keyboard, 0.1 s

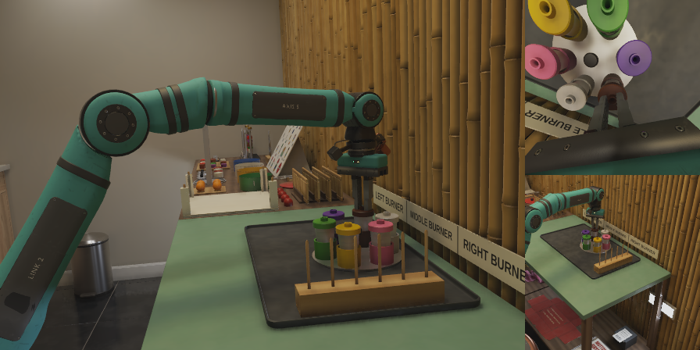R 225 259 1106, 0 100 0, -72 0 69, 16. Base. Camera 1168, -1 15 99, 100 6 0

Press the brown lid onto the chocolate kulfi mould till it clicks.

> f4 x6
